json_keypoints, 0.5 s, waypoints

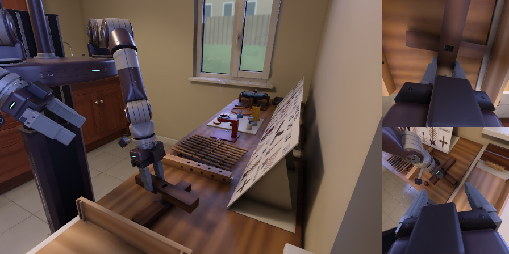R 457 -216 284, 53 53 -66, 72 -70 1, 94. L 549 -53 71, 21 -1 -98, -8 -100 -1, 39. Base. Camera 921 -453 469, -49 79 -37, 85 53 2
{"right": {"points": [393.6, -279.4, 363.9, 416.1, -176.0, 283.6, 497.9, -255.4, 285.1]}, "left": {"points": [523.2, -52.3, 188.3, 546.4, -82.8, 70.8, 551.2, -23.6, 71.4]}, "base": [0.0, 0.0, 0.000]}

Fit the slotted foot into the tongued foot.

{"right": {"points": [393.4, -279.4, 363.9, 415.9, -176.0, 283.6, 497.7, -255.4, 285.2]}, "left": {"points": [521.9, -52.4, 178.1, 546.0, -77.9, 60.7, 550.2, -28.3, 61.3]}, "base": [-0.1, 0.0, 0.001]}
